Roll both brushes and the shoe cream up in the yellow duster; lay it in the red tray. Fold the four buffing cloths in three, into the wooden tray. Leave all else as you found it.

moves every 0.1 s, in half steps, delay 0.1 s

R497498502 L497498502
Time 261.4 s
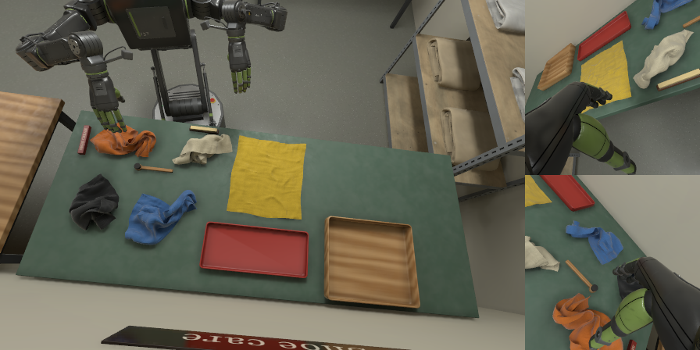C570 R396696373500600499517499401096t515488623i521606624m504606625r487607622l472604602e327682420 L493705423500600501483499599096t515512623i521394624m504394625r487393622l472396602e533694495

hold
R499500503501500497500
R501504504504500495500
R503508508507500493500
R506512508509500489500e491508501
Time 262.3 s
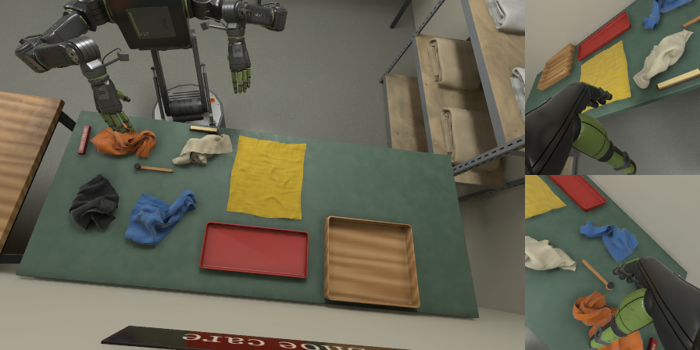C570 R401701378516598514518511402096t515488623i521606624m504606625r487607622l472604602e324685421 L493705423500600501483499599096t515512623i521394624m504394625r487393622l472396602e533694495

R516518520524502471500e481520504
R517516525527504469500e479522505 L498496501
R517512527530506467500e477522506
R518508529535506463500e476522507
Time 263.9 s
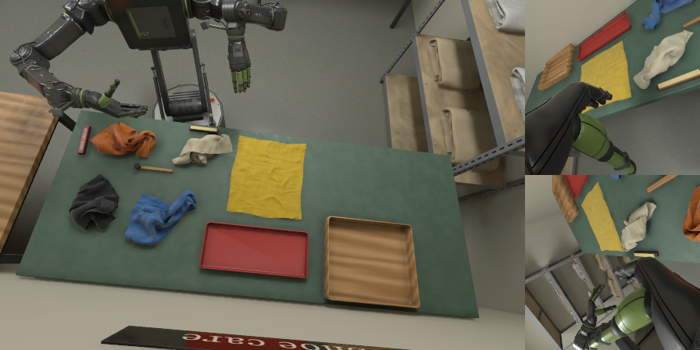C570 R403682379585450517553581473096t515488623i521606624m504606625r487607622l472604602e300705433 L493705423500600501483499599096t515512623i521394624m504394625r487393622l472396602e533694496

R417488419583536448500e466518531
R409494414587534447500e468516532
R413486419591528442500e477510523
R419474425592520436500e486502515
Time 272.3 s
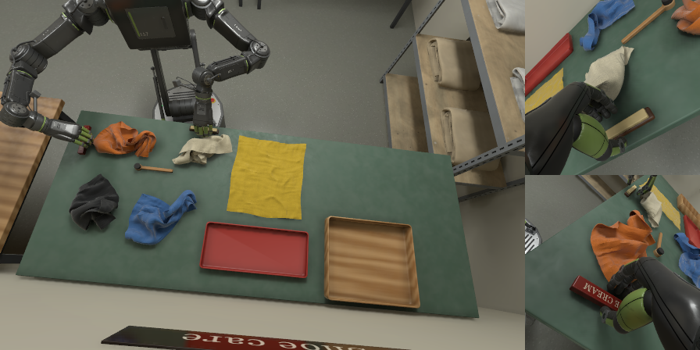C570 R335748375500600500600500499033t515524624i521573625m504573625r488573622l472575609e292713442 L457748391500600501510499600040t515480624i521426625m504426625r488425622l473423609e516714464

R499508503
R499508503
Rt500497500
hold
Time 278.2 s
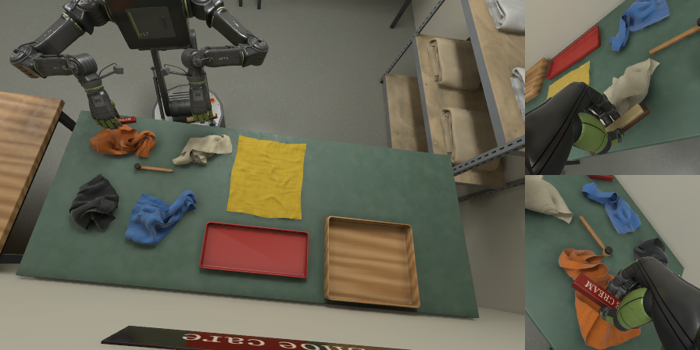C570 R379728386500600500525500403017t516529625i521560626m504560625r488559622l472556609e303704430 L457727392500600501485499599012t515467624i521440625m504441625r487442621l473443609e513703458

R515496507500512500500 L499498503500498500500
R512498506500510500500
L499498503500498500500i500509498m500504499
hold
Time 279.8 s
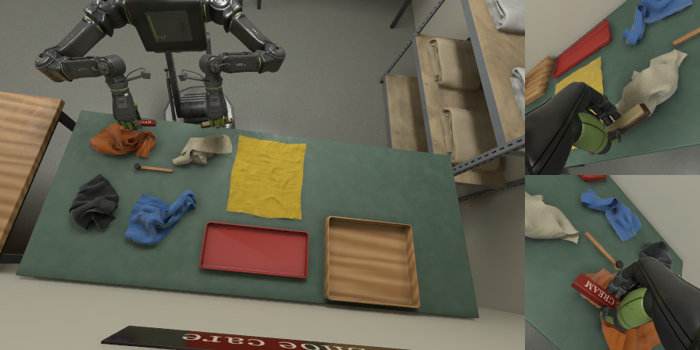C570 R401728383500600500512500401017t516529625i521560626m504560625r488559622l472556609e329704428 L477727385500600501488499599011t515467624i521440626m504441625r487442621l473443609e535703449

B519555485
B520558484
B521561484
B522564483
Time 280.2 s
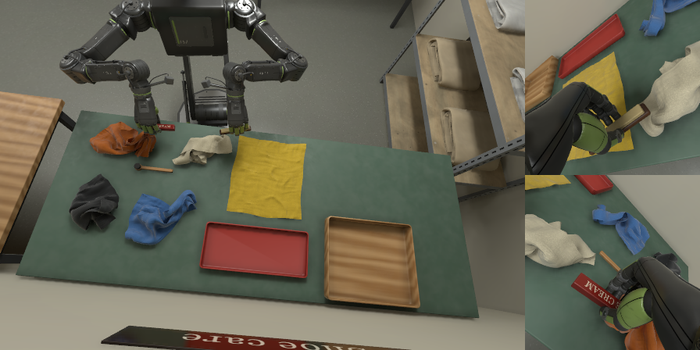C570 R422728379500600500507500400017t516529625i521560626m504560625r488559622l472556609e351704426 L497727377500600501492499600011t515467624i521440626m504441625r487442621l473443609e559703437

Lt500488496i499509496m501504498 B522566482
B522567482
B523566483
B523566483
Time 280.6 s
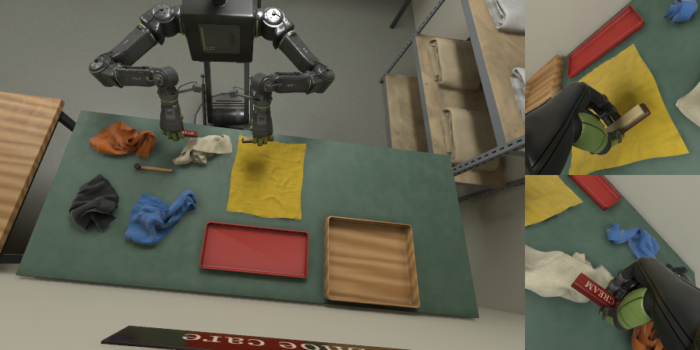C570 R445727372500600500502500400017t516529625i521560626m504560625r488559622l472556609e377704424 L521727366500600501498499600011t515468624i521441625m504441625r487442621l473443609e585703423

B522565482
B522564482
B521561484
B520558485
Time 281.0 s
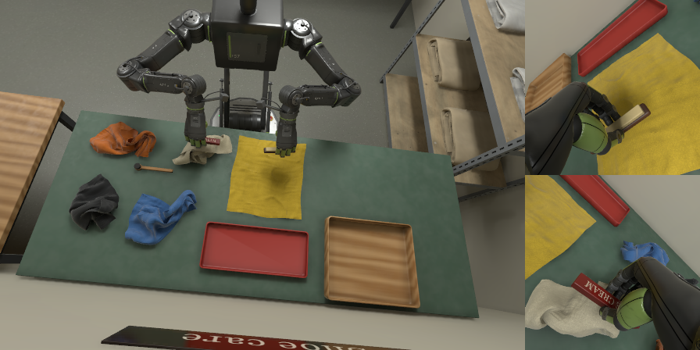C570 R467727365500600500496500400017t516529625i521560626m504560625r488559622l472556609e402704420 L542727355500600501503499600012t515468624i521441625m504441625r487442621l473443609e610703408

B518554485
B517550486
B515545488
B513540490
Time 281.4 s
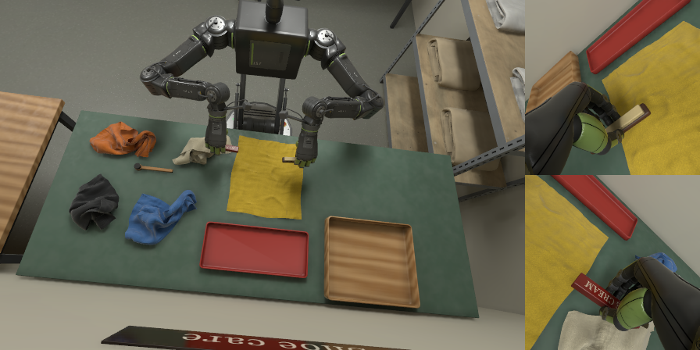C570 R485727358500600500492500400017t516529625i521560626m504560625r488559622l472556609e421704416 L559728345500600501507499600012t515468624i521441625m504441625r487442621l473443609e628703396

B511534491
B509528493
B507521494
B505515496
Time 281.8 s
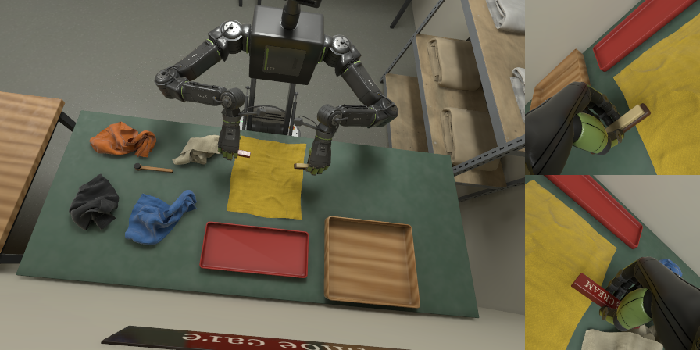C570 R494727354500600500490500401017t516529625i521560626m504560625r488559622l472556609e432704414 L569728339500600501510499600011t515468624i521441625m504441625r487442621l473443609e639703388

B503508498
hold
hold
R518498505 L512496504
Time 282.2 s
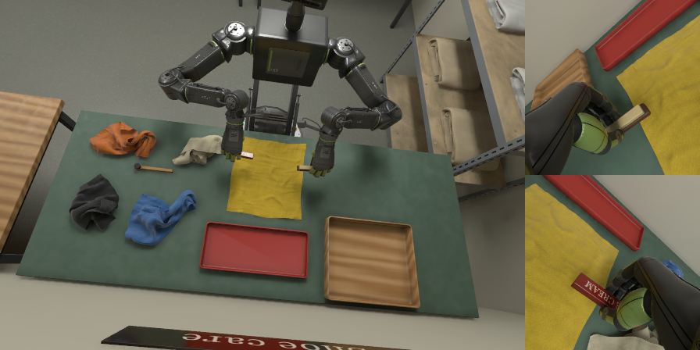C570 R495727353500600500489500401017t516529625i521560626m504560625r488559622l472556609e434704413 L569727338500600501510499599011t515468624i521441625m504441625r487442621l473443609e640703387

R542500505500498500500 L531498503
R563502503500496500500 L548500503
R576504504500496500500 L557498505
R584508505498494501500 L559498508
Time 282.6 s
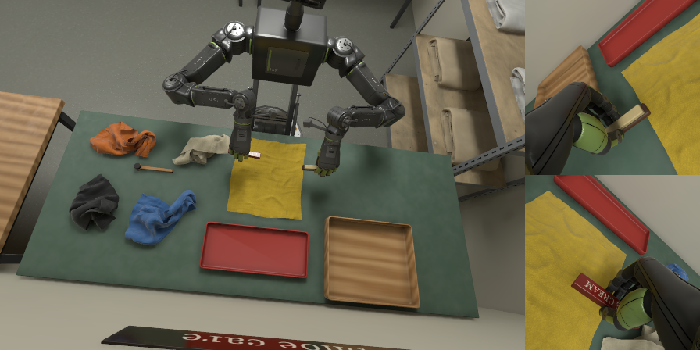C570 R507728354500600500492500400017t516529625i521560626m504560625r488559622l472556609e442705406 L579727339500600501510499599011t515468624i521441625m504441625r487442621l473443609e648704392

R586514508498494501500 L558498511
R584518510500496500500 L556498510
R582522509500496500500e561506465 L551498511500502500500
R573528508e554508472 L545500513500504500500
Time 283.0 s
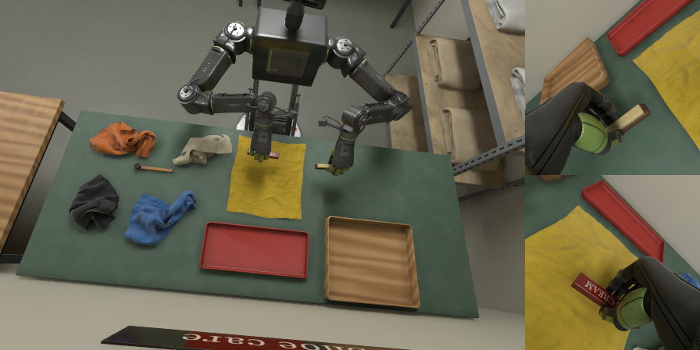C570 R526733355500600500495500400017t516529625i521560626m504560625r488559622l472556609e456706397 L591728341500600501511499599011t515468624i521441625m504441625r487442621l473443609e657704400

R561532507 L535500512500506500500
R541538506500498500500 L524502513500506500500
R525540505 L512504514500506500500
R512538504 L505504511
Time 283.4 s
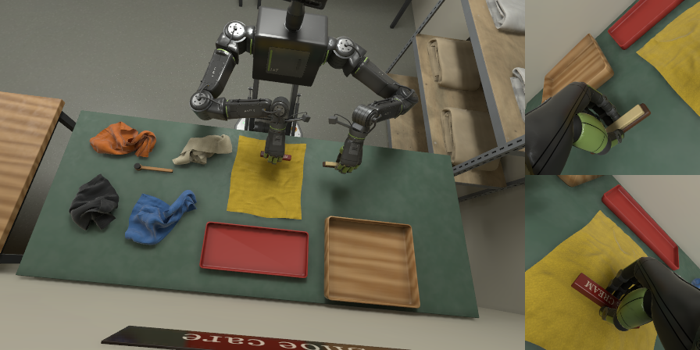C570 R537741356499600500497500400017t516529625i521560626m504560625r488559622l472556609e464710394 L597729343500600501515499599011t515468624i521441625m504441625r487442621l473443609e663704406

R504534502 L500504507499502498500
R500524500 L499502506
R498516501 L499502506
hold
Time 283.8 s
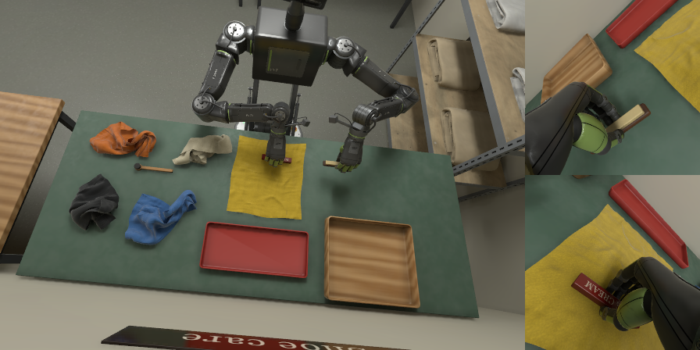C570 R538748356500600500497500400017t516529625i521560626m504560625r488559622l472556609e464714394 L598730344500600500516499599011t515468624i521441625m504441625r487442621l473443609e663704407

R498500504
L497496502500502500500
Lt501487497i500507498
L498496501500500500500
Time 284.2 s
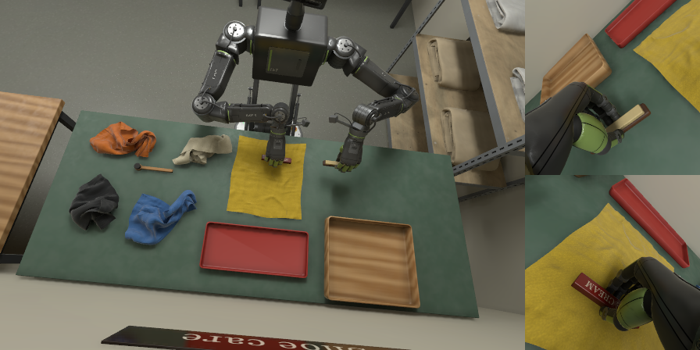C570 R538748356500600500497500400017t516529625i521560626m504560625r488559622l472556609e464714395 L598730344500600501517499599012t515468624i521441625m504441625r487442621l473443609e663704407

Rt500514497i500493498m500497499r500498499
R498500501t500505499i500498499m500499499r500499500
R498502501t500499500i500501500m500501500r500501500l500501500
Rt500497500i500503500m500503500r500503500l500504500
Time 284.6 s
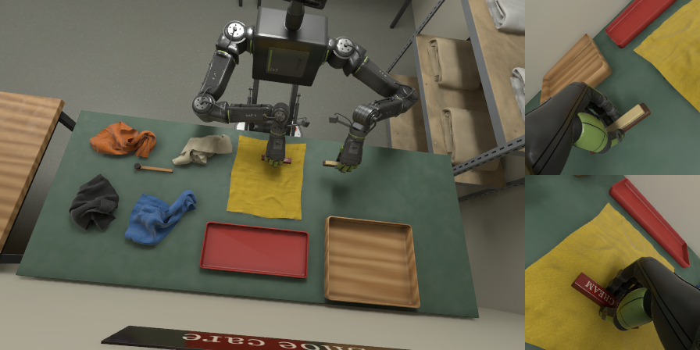C570 R538748356500600500497500400019t516527625i521561626m504561625r488559622l472556609e464714395 L598730344500600501517499599012t515467625i521441625m504441625r487442621l473443609e663704407

Rt500495500i500505500m500505500r500505500l500506500
Rt499492499i500511500m500510500r500509499l500514500
Ri500512499r500510500l500511500
Rt499496499i500511499l501509500
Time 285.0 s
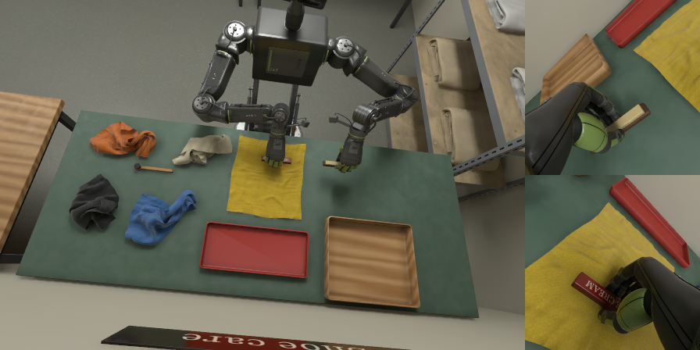C570 R538748356500600500497500400034t515520624i521570625m504569625r488568622l472568610e464714395 L598730344500600501517499599012t515467625i521441625m504441625r487442621l473443609e663704407

Rt500501500r500504500l501505500
Rt500503500i500500501
Ri500496501
R499494503m501501500
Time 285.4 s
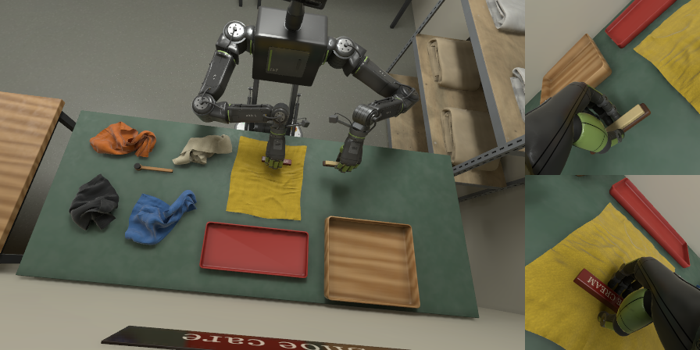C570 R538748356500600500497500400036t515522624i521575626m504571625r488571622l473573610e464714395 L598730344500600501517499599012t515467625i521441625m504441625r487442621l473443609e663704407

R499480503i500496500
R497460502
R490444500e498466494 L493498505
R479438498500502500500e491462497 L489498505
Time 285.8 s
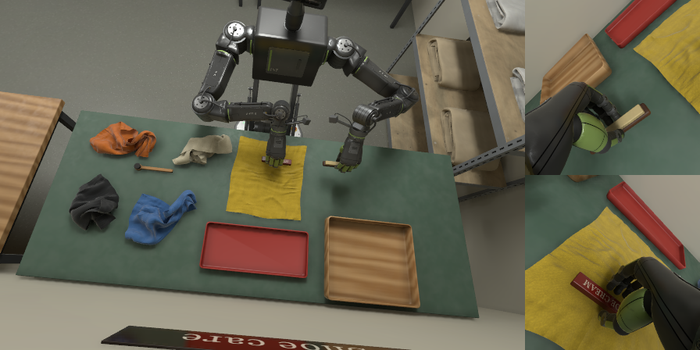C570 R537741356500600500497500400034t515522624i521571626m505571625r488572622l473573610e464710394 L597730344500600501517499599012t515467625i521441625m504441625r487442621l473443609e663704407

R451450495500506500500m499500500e465472509 L477498506
R424466492 L467498508
R411478491499504498500 L461498510
R409484492499504498500 L458498510
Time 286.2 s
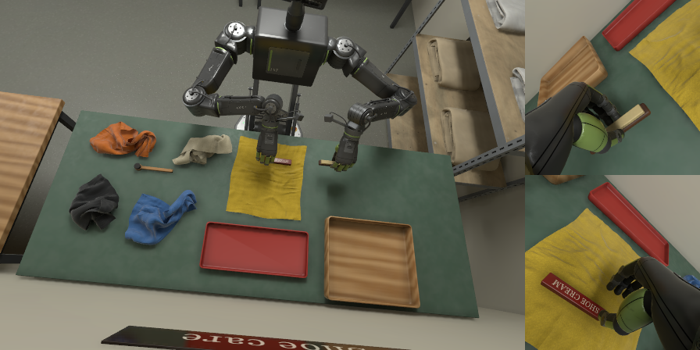C570 R523733354500600500493500400034t515522624i521571626m504571625r488572622l473573610e453706398 L591730345500600501517499599012t515467625i521441625m504441625r487442621l473443609e660705403

R411488491502504499500 L460500508e480496478
R411492491503504501500 L461500510
R411494491500504500500 L461500510
R409498492 L458500510
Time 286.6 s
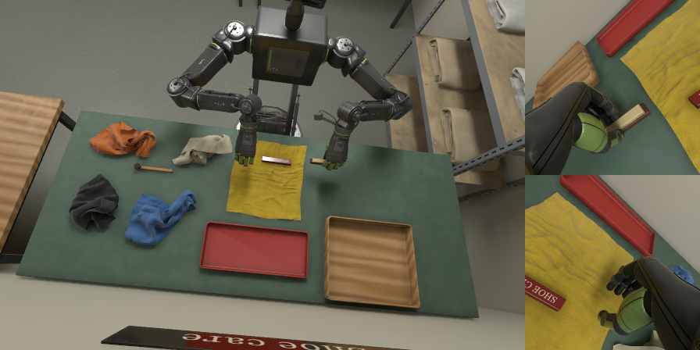C570 R503731351500600500490500400034t515522624i521571626m504571625r488572622l473573610e439706408 L582731347501600501517499599012t515467625i521441625m504441625r487442621l473443609e655705397

R408498490 L455500509
R409498492 L455500512
R411498491 L454500510
R411498491 L454500510
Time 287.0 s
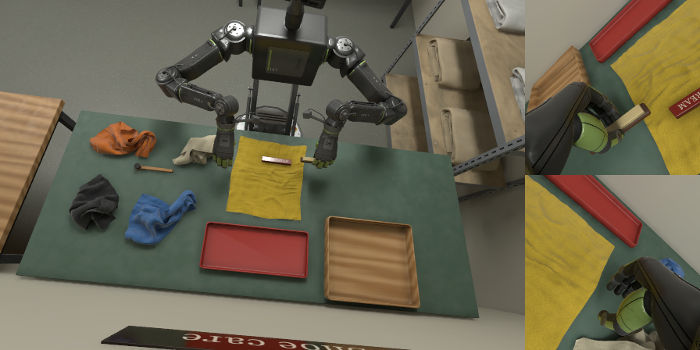C570 R483731349500600500490500400034t515522624i521571626m504571625r488572622l473573610e429706420 L572731349501600501517499599012t515467625i521441625m504441625r487442621l473443609e647706391

R412498493e467490547 L452500511
R412498493 L452502511
R411498491 L453502513
R412498493 L455502512
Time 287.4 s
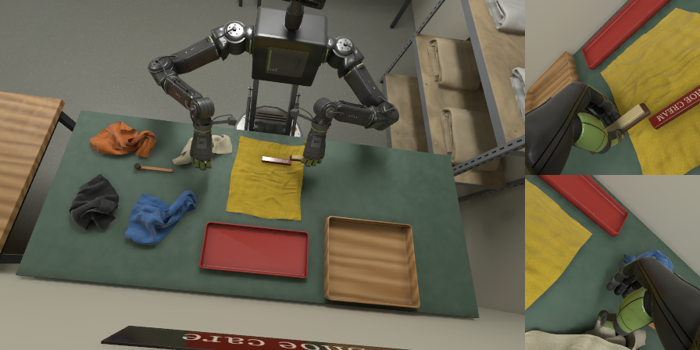C570 R463731347500600500490500400034t515522624i521571626m504571625r488572622l473573610e422705430 L561732351501600501517499599012t515467625i521441625m504441625r487442621l473443609e638706386

R412498493 L454502510e459494480
R413498494 L454502510
R413498494 L455502509
R413498494 L458504510
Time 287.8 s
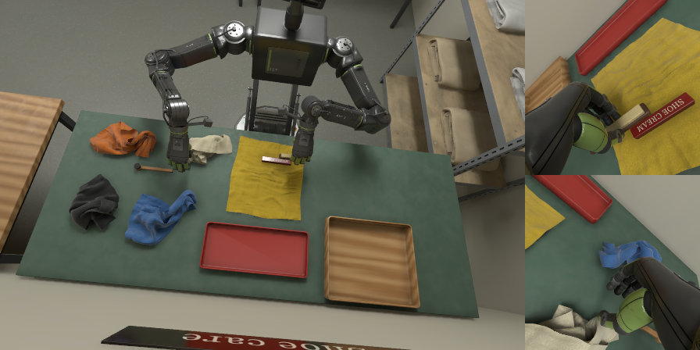C570 R443731345500600500490500400034t515522624i521571626m504571625r488572622l473573610e419704437 L551733353501600501517499599012t515467625i521441625m504441625r487442621l473443609e628706381

R413498494 L460506508
R416500495 L462508509501500502500
R420506497 L465510509
R426512498 L469510507
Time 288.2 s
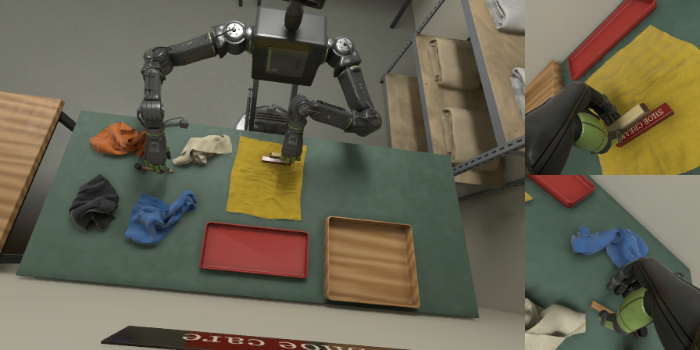C570 R423732343500600500490500400034t515522624i521571626m504571625r488572622l473573610e418704440 L542735354500600501517499599012t515467625i521441625m504441625r487442621l473443609e620707379

R436516498 L473512507
R444518497 L479512505
R456516499e501498497 L483510504
R461512500 L486510505
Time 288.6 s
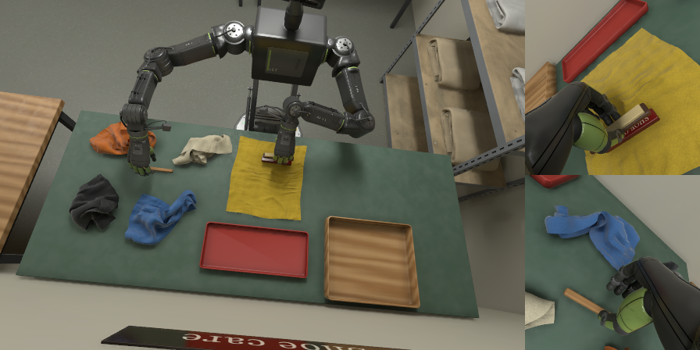C570 R410737342500600500490500400034t515522624i521571626m504571625r488572622l473573610e418704440 L536738355500600501517499599012t515467625i521441625m504441625r487442621l473443609e615708378

R467508501 L489508505
R477508502500500500500 L492504503
R490504502 L497502502
R498498501
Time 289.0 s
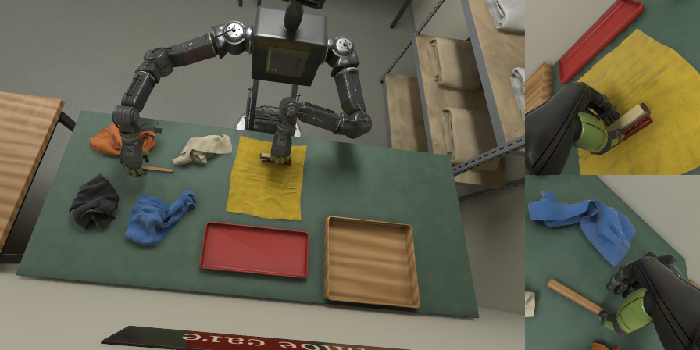C570 R404739342500600500490500400034t515522624i521571626m504571625r488572622l473573610e418705439 L534740355500600501517499599012t515467625i521441625m504441625r487442621l473443609e613709378

hold
hold
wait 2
R504496502
R506496501 L506496501
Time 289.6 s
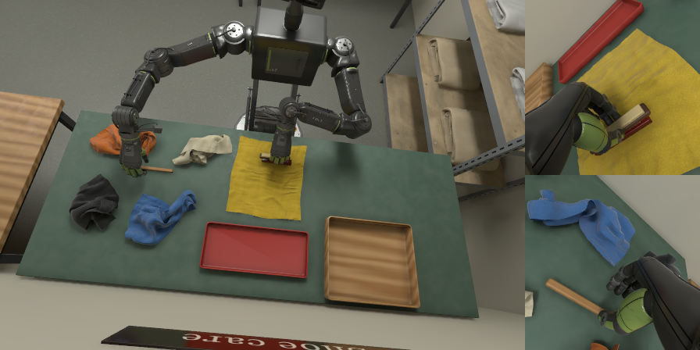C570 R405739342500600500490500400034t515522624i521571626m504571625r488572622l473573610e418705439 L534740355500600501517499599012t515467625i521441625m504441625r487442621l473443609e613709378

Lt502487496i499509497r501501500
hold
L501498502
hold
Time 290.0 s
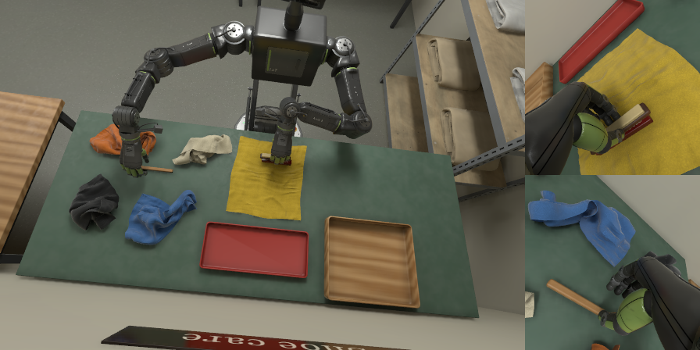C570 R405739342500600500490500400034t515522624i521571626m504571625r488572622l473573610e418705439 L534740355500600501517499599011t516467625i521441625m504441625r488443621l473443609e613709378

R502502503t500502500i500498500m500499500r500498500l500498500 L504502499
R503514505t500507499i500496499m500498499 L509506499
R503524505t500502500i500498500m500499500 L512510499
R503528505t500507499i500496499m500498500 L509510499
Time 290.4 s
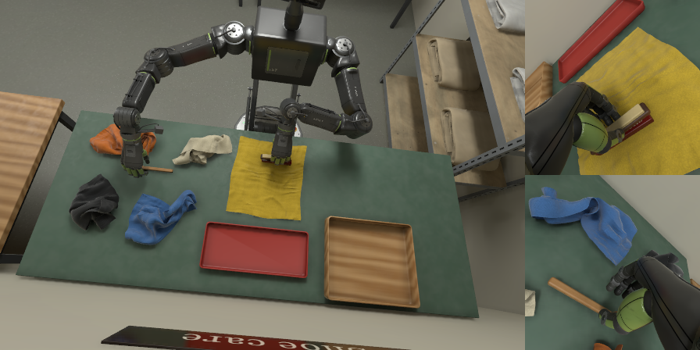C570 R405742342500600500490500400027t515526624i521568625m504570625r488570622l473572610e418706440 L535741355500600501517499599011t516467625i521441625m504441625r488443621l473443609e614710378

R503528505t499500500i500499500m501500500 L507512500
R502524503t500498500i500501500m500499500 L506512501
R502518503 L504510502
R501512502t500498501 L501508502
